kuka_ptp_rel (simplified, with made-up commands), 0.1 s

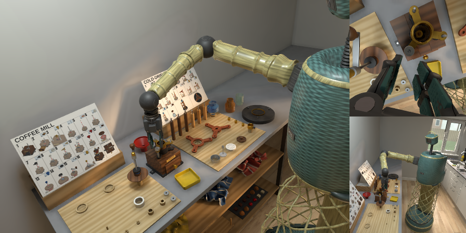R joints 104 44 70 102 -83 -78 144, 757 -190 214, 1 0 -100, -100 -4 0, 33. Torso joints 710. Base. Camera 585 813 968, 6 -85 -52, -99 0 -11

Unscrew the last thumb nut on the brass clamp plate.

PTP_REL {A1 0.09, A2 0.53, A3 -0.22, A4 -0.22, A5 0.09, A6 0.14, A7 2.42}
